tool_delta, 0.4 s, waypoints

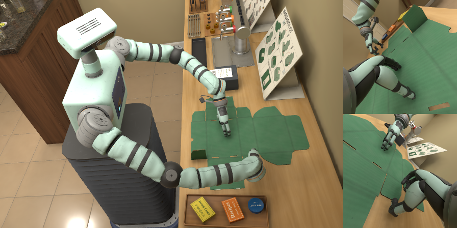R 144 1097 733, 5 98 17, 30 -18 94, 29, tips 13 11 90, 13 67 91, 5 37 62. L 48 1102 947, 1 100 -1, -21 1 98, 70, tips 13 3 105, 18 -79 106, 3 -81 105. Base. Camera 1116, -13 71 70, 98 18 0

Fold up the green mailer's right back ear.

R500499508501500500499t500500500i500500500m499500501 L500502508498500500485t500494501i500503501m500503501 B500500500
